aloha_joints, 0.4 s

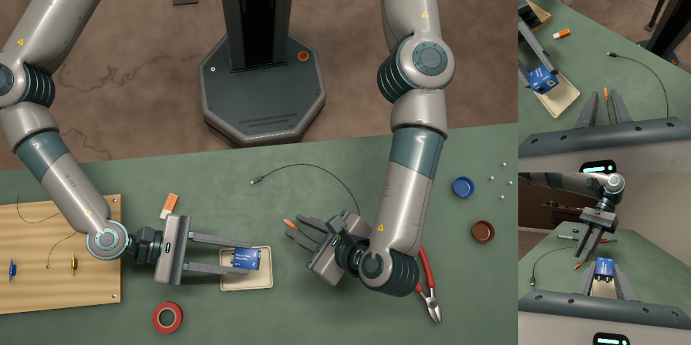R joints 73 45 -85 74 -23 44 -89, 761 -154 938, 26 92 -28, 96 -27 2, 39. L joints 84 -2 -85 24 -64 98 -108, 712 -30 894, -41 -41 -82, -70 71 0, 30. Torso joints 655. Camera 782 -118 1692, -25 3 -97, 15 99 -1
[1.472, -0.032, -1.479, 0.417, -1.116, 1.719, -1.889, 0.24, 1.280, 0.789, -1.485, 1.287, -0.397, 0.775, -1.557, 0.31, 0.655]

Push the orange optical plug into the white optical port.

[1.471, -0.034, -1.478, 0.417, -1.120, 1.708, -1.885, 0.24, 1.280, 0.789, -1.484, 1.286, -0.397, 0.777, -1.557, 0.23, 0.655]
